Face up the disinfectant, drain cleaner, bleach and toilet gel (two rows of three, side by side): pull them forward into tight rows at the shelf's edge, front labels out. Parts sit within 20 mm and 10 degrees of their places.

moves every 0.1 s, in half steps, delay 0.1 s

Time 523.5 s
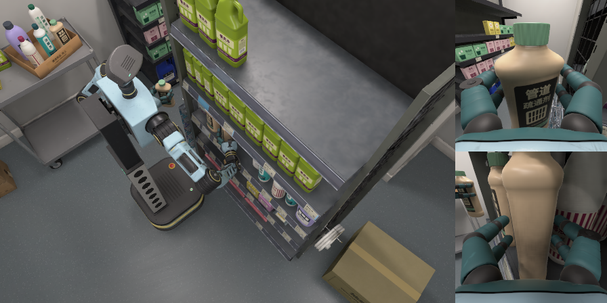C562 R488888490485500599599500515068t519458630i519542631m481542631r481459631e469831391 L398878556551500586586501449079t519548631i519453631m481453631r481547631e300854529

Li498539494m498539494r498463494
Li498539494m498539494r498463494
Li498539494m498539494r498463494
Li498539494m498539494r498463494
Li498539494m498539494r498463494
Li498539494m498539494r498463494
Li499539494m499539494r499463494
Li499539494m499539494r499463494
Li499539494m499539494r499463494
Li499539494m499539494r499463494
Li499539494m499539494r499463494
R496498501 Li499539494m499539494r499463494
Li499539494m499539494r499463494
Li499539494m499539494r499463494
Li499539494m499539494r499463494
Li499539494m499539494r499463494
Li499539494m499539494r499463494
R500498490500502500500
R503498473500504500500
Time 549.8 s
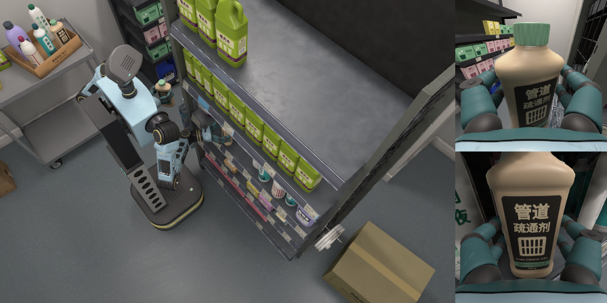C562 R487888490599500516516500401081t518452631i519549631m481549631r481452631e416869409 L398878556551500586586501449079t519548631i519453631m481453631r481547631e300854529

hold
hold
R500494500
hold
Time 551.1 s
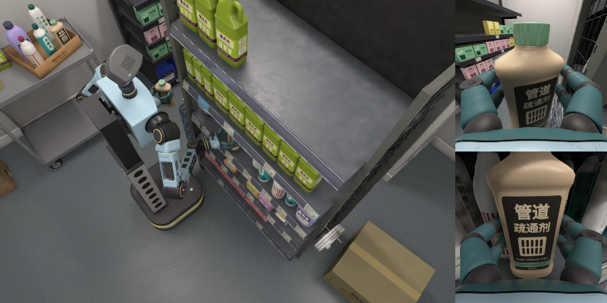C562 R498886480594500535535501406081t518452631i519549631m481549631r481452631e429858392 L398878556551500586586501449079t519548631i519453631m481453631r481547631e300854529

R593494465498466500500
R581494477498474500500
R565496487498480500500
R549498492500486500500
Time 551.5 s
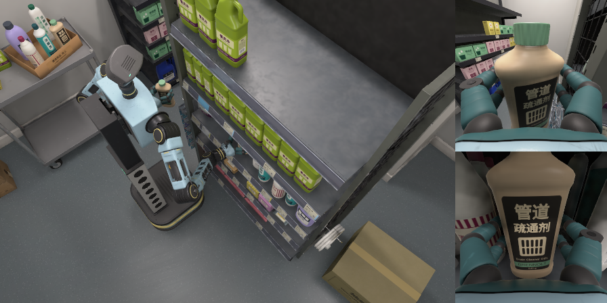C562 R513886474584500554554500416081t518452631i519549631m481549631r481453631e444845384 L399878556551500586586501449079t519548631i519453631m481453631r481547631e300854529

R530504496
R514512497t500520500i500468498m500469498r500529498
R502512500t500507501i500489501m500490501r500510501
Rt500499500i500501500m500501500r500499500
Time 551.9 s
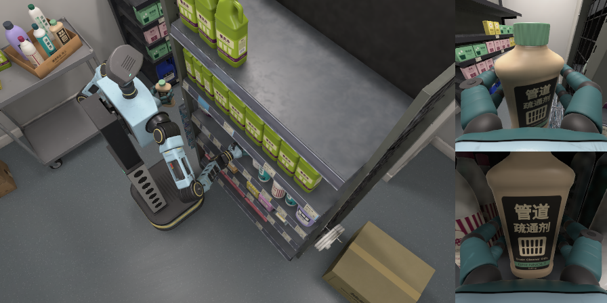C562 R520887473580500559559501420081t518452631i519549631m481549631r481452631e448843384 L399878556551500586586501449079t519548631i519453631m481453631r481547631e300854529

Rt500497500i500503500m500503500r500497500
Rt500495500i500505500m500505500r500495500
Rt500491500i500508500m500508500r500491500
Rt500493500r500493500
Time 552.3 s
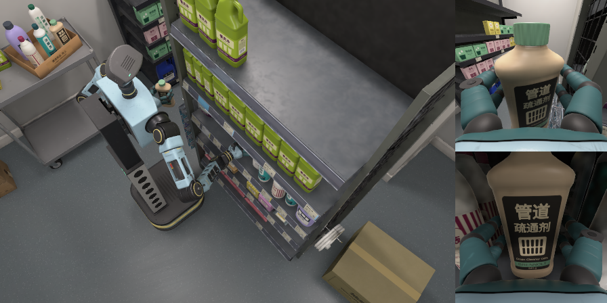C562 R520888473581500559559500419088t518449631i519553631m481553631r481449631e448844385 L398878556551500586586501449079t519548631i519453631m481453631r481547631e300854529

Rt500496500i500502500m500502500r500496500
Rt501500500
Rt500501500
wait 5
R498498500
hold
hold
R486498493 L501498496500508500500
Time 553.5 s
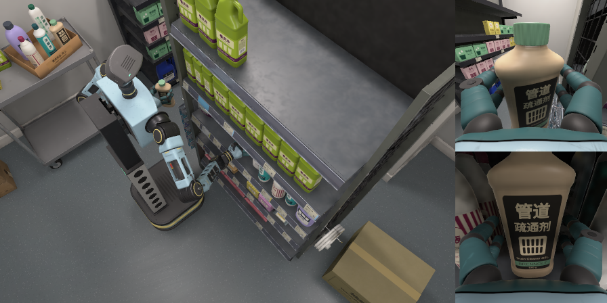C562 R520888473581500559559500419098t518443631i519557631m481557631r481443631e448844384 L398878556551500586586501449079t519548631i519453631m481453631r481547631e300854529

R472498483 L506498489500516500500
R451498469 L510498481500526500500
R436496458 L515498474500534500500
R419494445e493444467 L519498465500542500500
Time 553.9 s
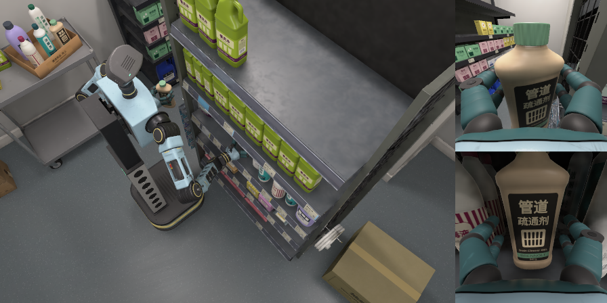C562 R515888470581500559559500419098t518443631i519557631m481557631r481443631e447841383 L400878554559500581581501441079t519548631i519453631m481453631r481547631e299853532

R407490435 L526498456500546500500
R402486430 L531498444498548500500
R403484428 L540498437498548500500
R411488433e524438489 L552498424500548500500
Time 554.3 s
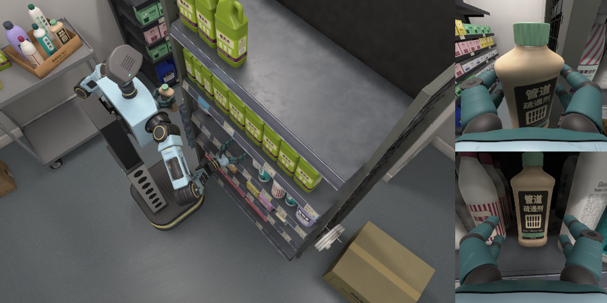C562 R500886460580501559559500420098t518443631i519557631m481557631r481443631e446831377 L405878546577500564564501423079t519548631i519453631m481453631r481547631e298850540

R422492440502500498500e552448506 L565496417500546500500
R439496451e558462515 L575496409500544500500
R455496460e544478515 L585494407500542500500
R472498475 L593494407500538500500t499472498i501538494m501538494r501463494
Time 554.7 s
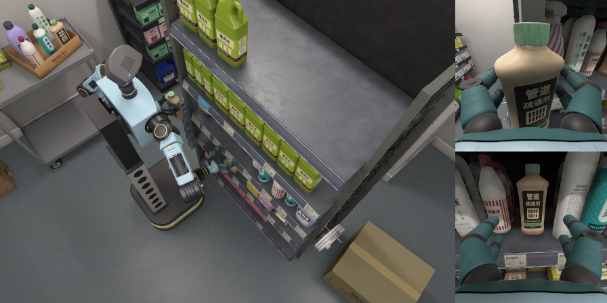C562 R488885451580500560560500420098t518443631i519557631m481557631r481443631e452822377 L415878533590500544544500410079t519548631i519453631m481453631r481547631e300853541

R485498487 L598492412500534500500
L601488426500528500500i501538495m501538495r501463494
L596488441500522500500
L573488448500518500500
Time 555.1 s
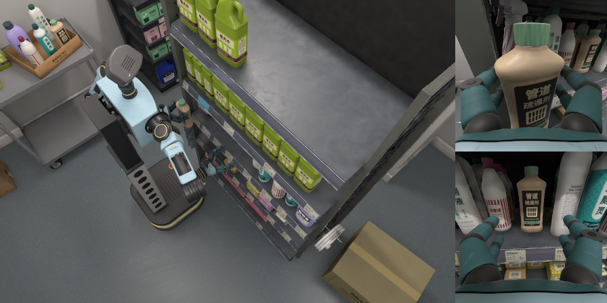C562 R486885448580500559559500420098t518443631i519557631m481557631r481443631e455820378 L431877519596500528528501404079t518548631i519453631m481453631r481547631e308861535

L543490452500516500500
L506492462500514500500
L481494475498510500500
R498498500 L475496487
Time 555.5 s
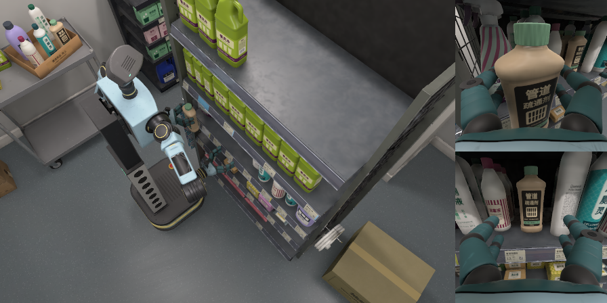C562 R486885448580500559559500420098t518443631i519557631m481557631r481443631e455821378 L438876512598500520520501402079t518548631i519453631m481453631r481547631e314866530

hold
L494498499500502500500
hold
hold
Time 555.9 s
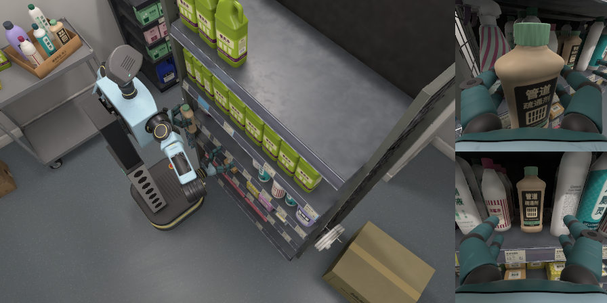C562 R486885448580500559559500420098t518443631i519557631m481557631r481443631e455820378 L435876510598501518518500402079t518548631i519453631m481453631r481547631e312864531

hold
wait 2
R496500503 L496496501
hold
hold
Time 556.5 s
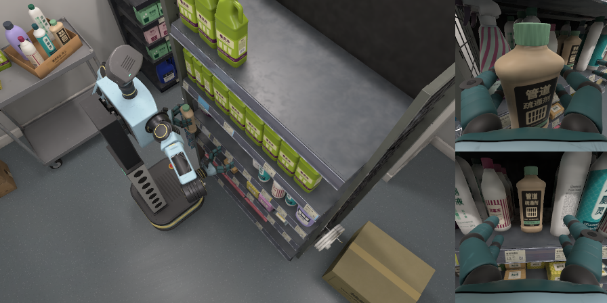C562 R486885448580500559559500420098t518443631i519557631m481557631r481443631e455821378 L435876510598501518518500402079t518548631i519453631m481453631r481547631e312864532

R496498503
hold
L498498502
hold
B499498500
B498490500
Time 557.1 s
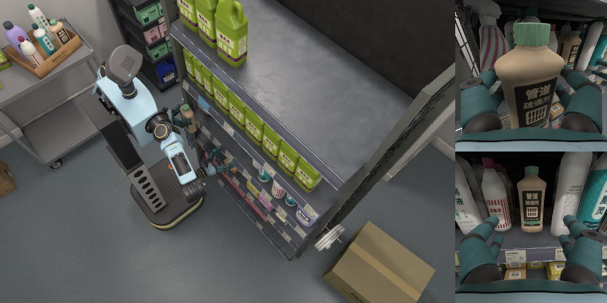C562 R486885448580500559559500420098t518443631i519557631m481557631r481443631e455821377 L435876510598501518518500402079t518548631i519453631m481453631r481547631e312864532

B495480500
B492469499
B489460499
B487452499
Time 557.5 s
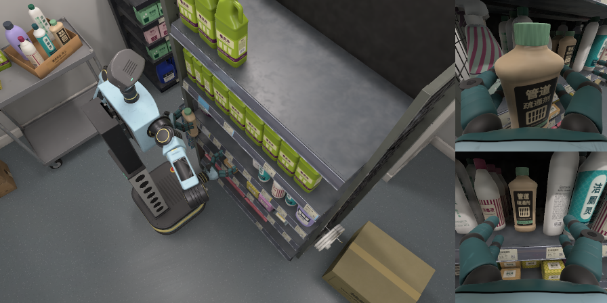C562 R490885440581500559559500419098t518443631i519557631m481557631r481443631e458821370 L439876502598500517517500402079t518548631i519453631m481453631r481547631e315864525

B486446499
B485442499
B485440499
B484440499
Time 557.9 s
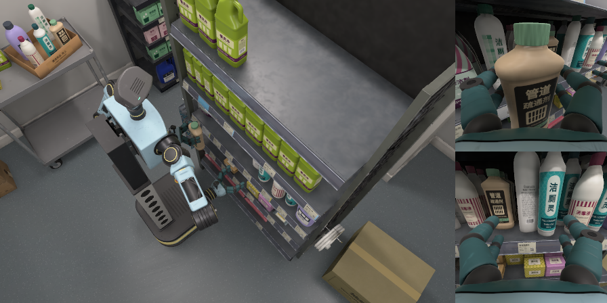C562 R500885417581500559559500419098t518443631i519557631m481557631r481443631e467821349 L449876479599501517517500401079t518548631i519453631m481453631r481547631e325864504

B485442499
B486446500
B487452500
B489459499
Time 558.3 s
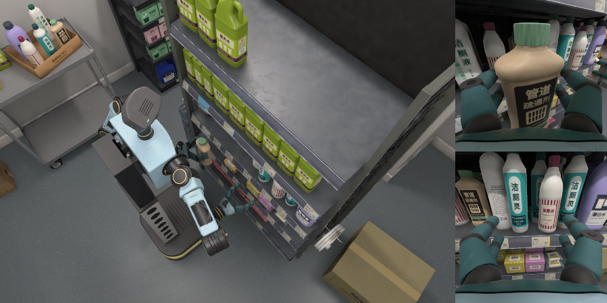C562 R510885393581500559559500419098t518443631i519557631m481557631r481443631e477821325 L460876455599501517517501401079t518548631i519453631m481453631r481547631e336864481

B492468499
B494478500
B497488500
hold
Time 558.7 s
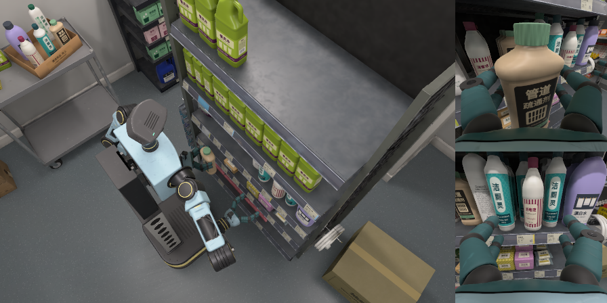C562 R515885381581500559559500419098t518443631i519557631m481557631r481443631e483821311 L465876444599501517517501401079t518548631i519453631m481453631r481547631e342864467

hold
hold
hold
hold
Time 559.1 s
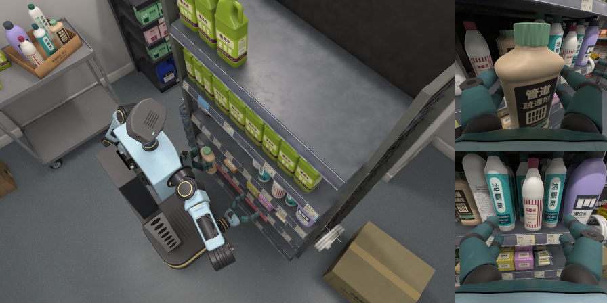C562 R515885382581500559559500419098t518443631i519557631m481557631r481443631e484821311 L465876444599500517517500401079t518548631i519453631m481453631r481547631e342864466

hold
hold
hold
L519498510
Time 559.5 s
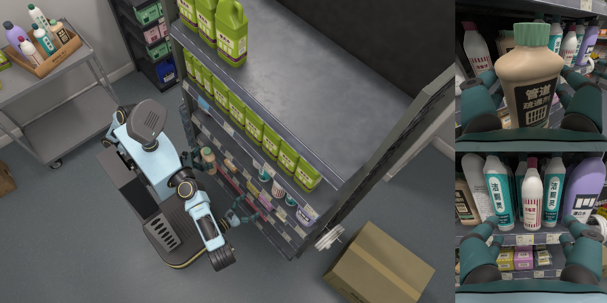C562 R515885381581500559559500419098t518443631i519557631m481557631r481443631e484821311 L465876444599501517517500401079t518548631i519453631m481453631r481547631e342864466

L543498520500498500500
L574498534500496500500
L597498545500494500500
L613498554500494500500
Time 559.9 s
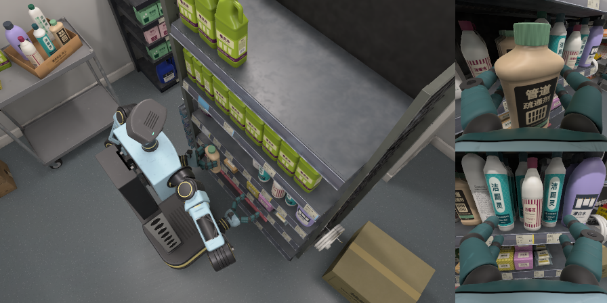C562 R515885381581500559559500419098t518443631i519557631m481557631r481443631e484821311 L473876447598500518518501402079t518548631i519453631m481453631r481547631e346866464

L620496559500494500500
L620496559500494500500e607534472
L616496556498494500500
L602496548
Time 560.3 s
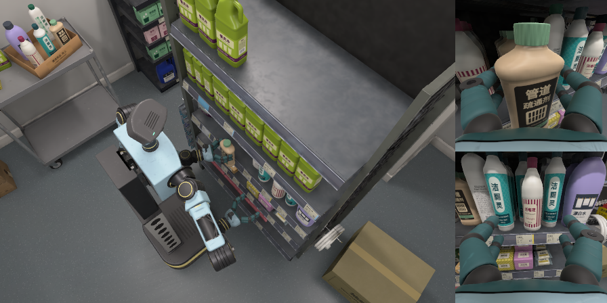C562 R515885381581500559559500419098t518443631i519557631m481557631r481443631e484821311 L492876456598500522522501402079t518548631i519453631m481453631r481547631e361873457

L584496542500496500500
L564498532
L546500523500498502500
L528506515
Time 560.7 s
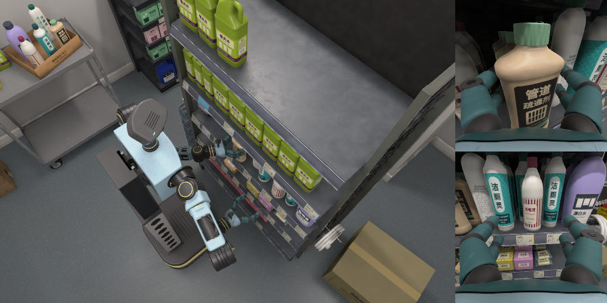C562 R515885381581500559559500419098t518443631i519557631m481557631r481443631e484821311 L506876462597500524524501403079t518548631i519453631m481453631r481547631e375875457

L512514508t500479500i500529498m500529498r500472498
L502514502t500493500i500510500m500510500r500490500
Lt500501500i500499500m500499500r500501500
Lt500503500i500497500m500497500r500503500
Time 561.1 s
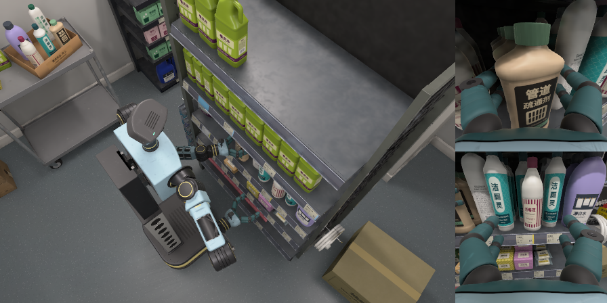C562 R515885381581500559559500419098t518443631i519557631m481557631r481443631e484821311 L509878464597501524524501403080t518549631i519452631m481452631r481548631e379876457

Lt500505500i500496500m500496500r500505500
Lt500510500i500490500m500490500r500510500
Lt500508500i500490500m500489500r500508500
Lt500504500i500493500m500493500r500505500
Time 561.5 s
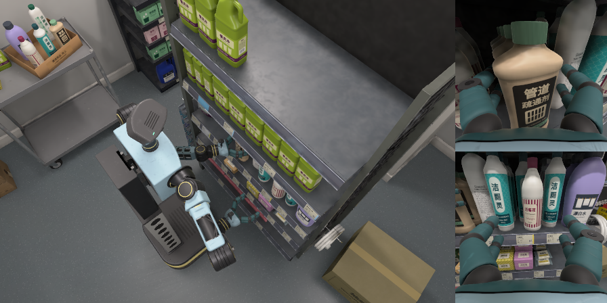C562 R515885381581500559559500419098t518443631i519557631m481557631r481443631e484821311 L509878464597501524524501403096t518556631i519444631m481444631r481555631e379876457

Li500499500m500499500
Li500502500m500502500
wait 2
R505498513500506500500e492512500 L484498501500498498500
R513498526500514500500e484526499 L467500499500496498500
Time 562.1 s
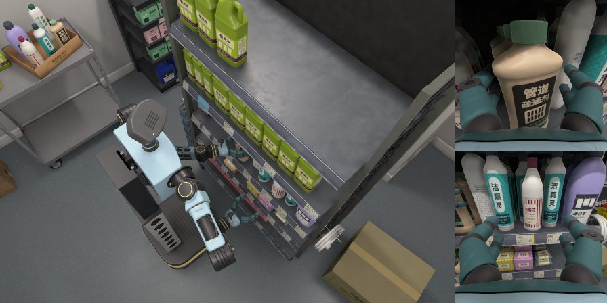C562 R515885381581500559559500419098t518443631i519557631m481557631r481443631e484821311 L509878464597501524524501403100t518558631i519442631m481442631r481558631e379876457

R523502544500524500500e470554502 L442502494
R530506557500530500500t500504500i500496500m500496500r500504500e454576505 L424508489500494498500
R535510568500534500500t500507501i500491501m500491501r500508501 L408522482500492498500
R535512572498534500500t500503500i500496500m500496500r500503500 L403536477500490498500
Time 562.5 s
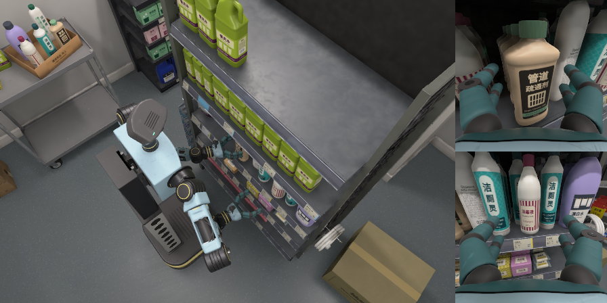C562 R520886388588499547547500412094t518445631i519556631m481556631r481445632e479828311 L500879462596501526526500404100t518558631i519442631m481442631r481558631e372875457

R533510571498532502500t500509501i500488501m500488501r500512501 L405538473
R531506563500528502500t500499500i500501499m500501499r500499499 L413528473500492500500
R525504550500522502500 L426516477500492500500
R518502539500516502500i500505499 L443508481
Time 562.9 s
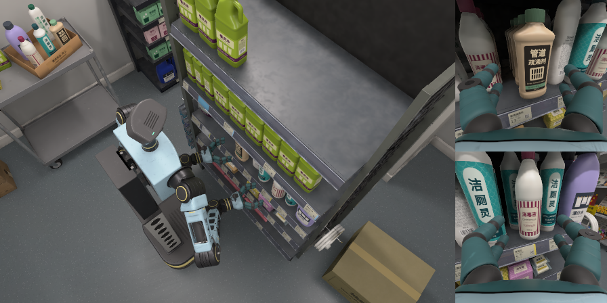C562 R525887398595499530530500405082t518450632i519549632m481549632r481451632e468845316 L485885458595501531531500405100t518558631i519442631m481442631r481558631e361873459

R511500524500510502500 L463502487
Rm500502500
hold
L498500498
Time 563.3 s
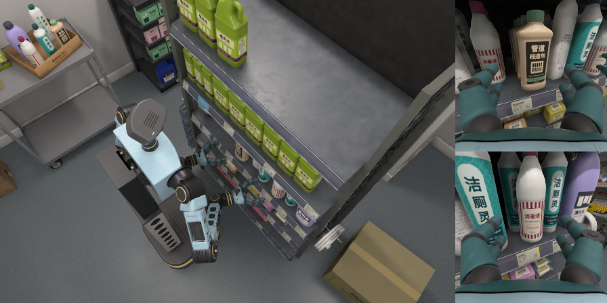C562 R527888402597500525525500403089t518447631i519552631m481553631r481447631e465853321 L479885457595501533533500405100t518558631i519442631m481442631r481558631e355871459

hold
hold
hold
R523498503
R549498508498500500500
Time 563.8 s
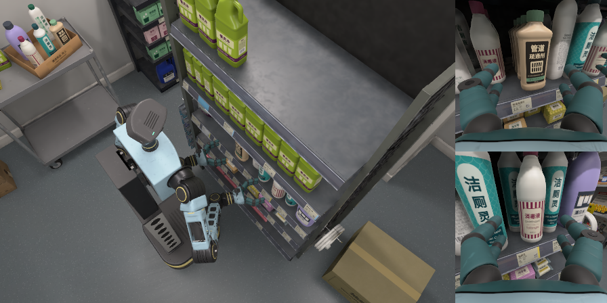C562 R528888402597500525525501403089t518447631i519552631m481553631r481447631e465853321 L479885456594500533533500405100t518558631i519442631m481442631r481558631e355871459

R580498514
R598500521
R601500524e541516530
R591498526500500500500e539518533
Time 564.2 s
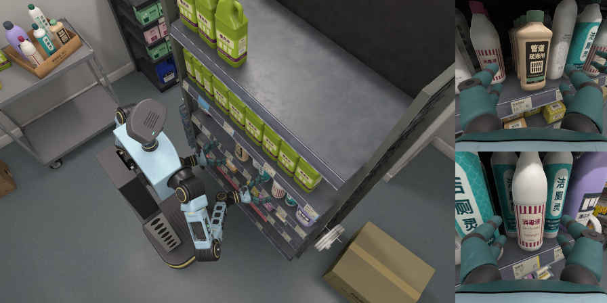C562 R538888403597500525525500403089t518447631i519552631m481553631r481447631e469854323 L479885456595500533533500405100t518558631i519442631m481442631r481558631e355871459

R572498524
R553498522
R531498514
hold
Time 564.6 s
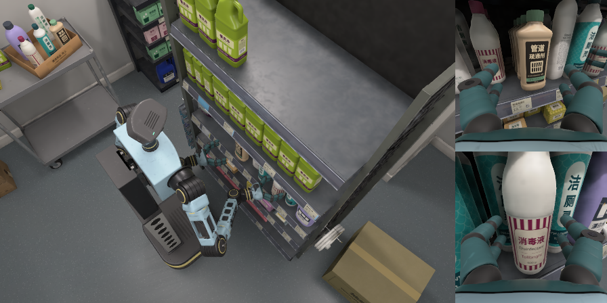C562 R551888407597500524524500403089t518447631i519552631m481553631r481447631e474857328 L479885456595501533533500405100t518558631i519442631m481442631r481558631e355871459

R503498504
Rt500505500i500494500m500494500r500506500
Rt500511500i500488500m500488500r500512500
Rt500511500i500488500m500488500r500512500
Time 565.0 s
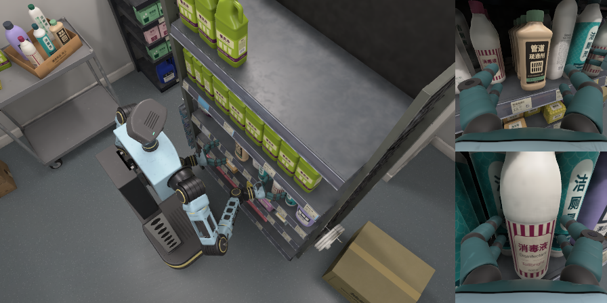C562 R553888408597500525525500403087t518448631i519552631m481553631r481448631e475857329 L479885456595500533533500405100t518558631i519442631m481442631r481558631e355871459

Rt500511500i500488500m500488500r500512500
Rt500501500i500498500m500498500r500502500
Rt500508499i500485499m500486499r500515499
Rt500518497i500470495m500471495r500529495
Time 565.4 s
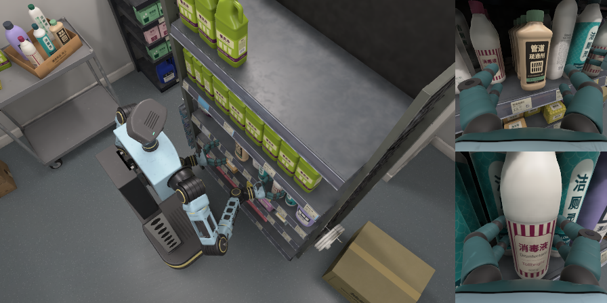C562 R553888408597500525525500403069t518458631i519543631m481543631r481458631e475857329 L479885456595500533533500405100t518558631i519442631m481442631r481558631e355871459

Rt500525495i500461490m500462491r500539490
R498496500t500523496r500537491
R498490500
R498484500i500461490m500462491
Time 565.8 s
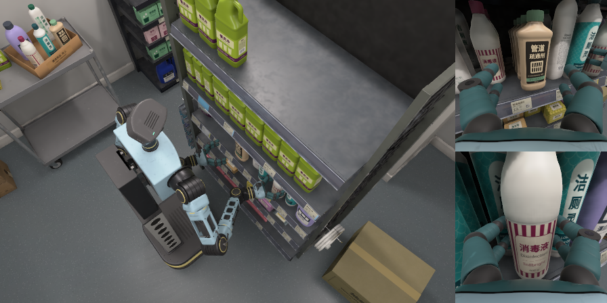C562 R553888408597500525525500403064t518460631i519541631m481541631r481460631e475857329 L479885456595500533533500405100t518558631i519442631m481442631r481558631e355871459

hold
hold
R496490501
hold
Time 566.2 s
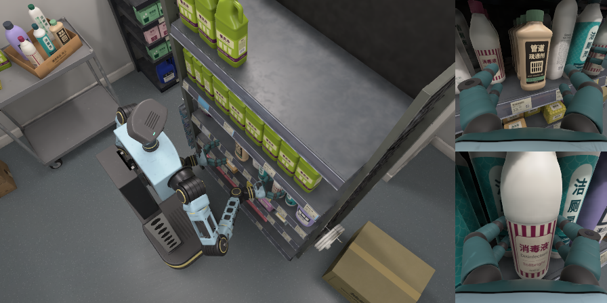C562 R553886408597500525525500403064t518460631i519541631m481541631r481460631e475857329 L480885456595501533533500405100t518558631i519442631m481442631r481558631e355871459

R498492500
hold
R490494500 L491500508
R473494497500498500500 L480500521
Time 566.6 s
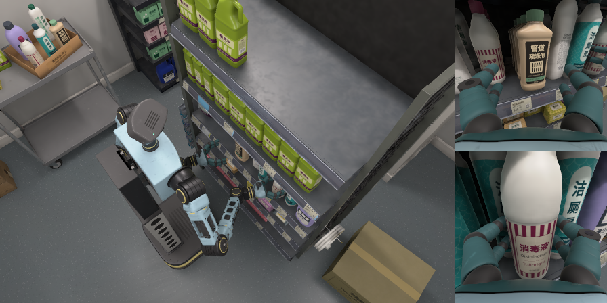C562 R553886408597500525525500403064t518460631i519541631m481541631r481460631e475857328 L480885456595501533533500405100t518558631i519442631m481442631r481558631e355871459

R450496496500496500500 L463500540
R425496495500494498500 L445498562
R402496502500492498500 L430498584e442466577
R384496514500490498500 L416498599
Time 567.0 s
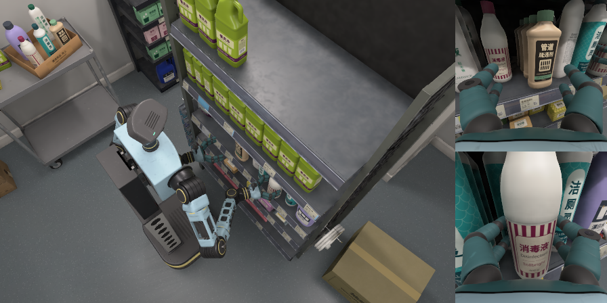C562 R546886408596500527527500404064t518460631i519541631m481541631r481460631e473856326 L474885463595501532532500405100t518558631i519442631m481442631r481558631e351869464

R373496530500490500500 L409500611
R373496547502488500500e458518507 L405500616
R376496564502488500500e458532523 L403498616
R386496579502488500500e457542538 L405498616
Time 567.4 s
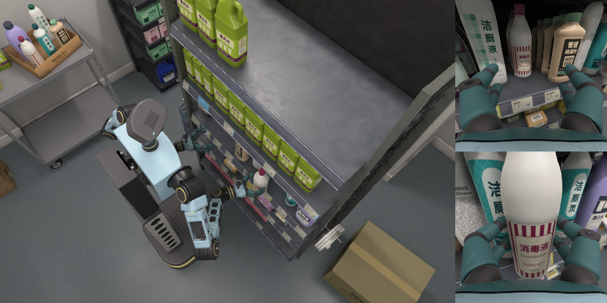C562 R526886413595500532532500405064t518460631i519541631m481541631r481460631e466856324 L460886480595501532532500405100t518558631i519442631m481442631r481558631e340860479

R392498590500488500500e454548552 L410498610
R398496599500488498500 L419498601502496498500
R403496604500488498500 L432496586
R406496607500488500500 L446496566
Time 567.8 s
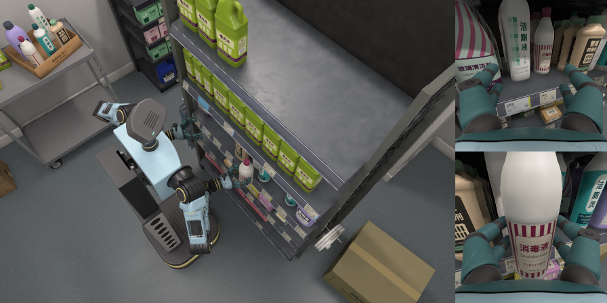C562 R509886427593500538538499407064t518460631i519541631m481541631r481460631e459863331 L446885497595501532532500405100t518558631i519442631m481442631r481558631e333845496

R408498609500488500500 L463498547
R410496610502488500500
R418496615502488500500e464534591
R422496618502488500500e469528596
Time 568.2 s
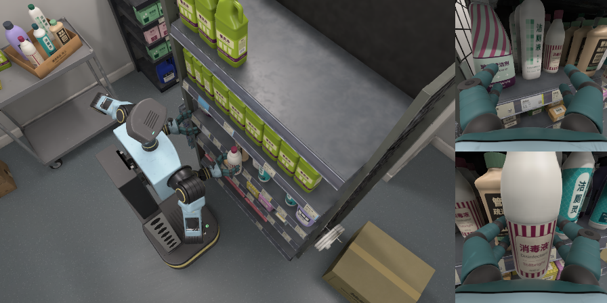C562 R495886444591500542542499409064t518460631i519541631m481541631r481460631e451870344 L440885505594500533533500406100t518558631i519442631m481442631r481558631e332836502

R436496624500486500500e476524603 L498498498500500500500
R451496631500486500500e481518608
R472496630500486502500e492512608
R494496628500486502500 L500500498
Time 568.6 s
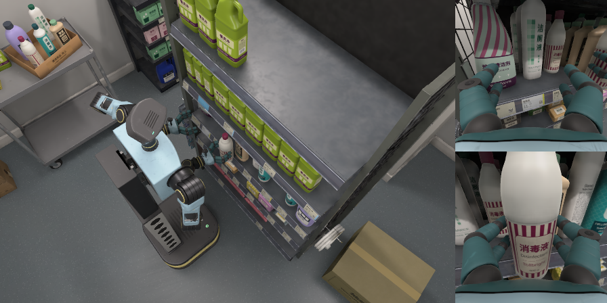C562 R485886464588499548548499412064t518460631i519541631m481541631r481460631e446875360 L440885505594500533533500406100t518558631i519442631m481442631r481558631e332836502

R507496615500488502500
R516494597500488500500
R516494576
R514494558500492502500
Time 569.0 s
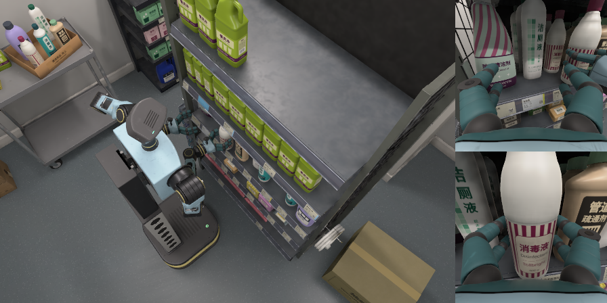C562 R487886482585499552552499415064t518460631i519541631m481541631r481460631e447875376 L440885505594500533533500406100t518558631i519442631m481442631r481558631e332836502

R508500541
R505508524
R502512510t500511499i500480498m500480498r500519498
Rt499500500i500499500m500501500r500501500
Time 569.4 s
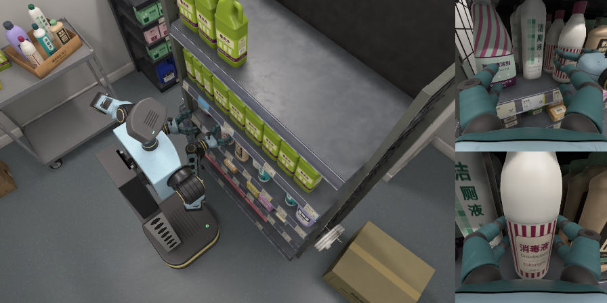C562 R488887489584500555555500416064t518460631i519541631m481541631r481460631e448874383 L440885505594500533533500406100t518558631i519442631m481442631r481558631e332836502

R500502498t500498500i500502500m500502500r500498500
Rt500496500i500504500m500504500r500496500
Rt501489500i500510500m500509500r500490500
Rt501488500i500512500m500511500r500488500
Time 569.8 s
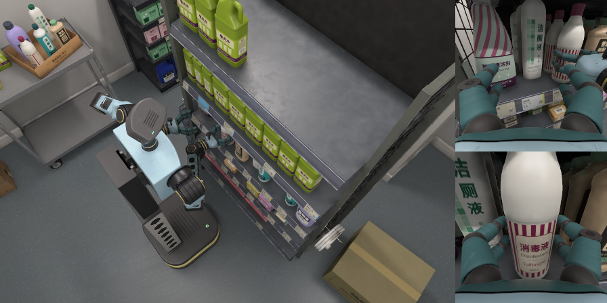C562 R488888489584500555555500416072t518457631i519545631m481545631r481457631e449874384 L440885505594500533533500406100t518558631i519442631m481442631r481558631e332836502

Rt500492500i500507500m500507500r500492500
Rt500498500i500502500m500502500
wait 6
R501500496 L501498496
hold
hold
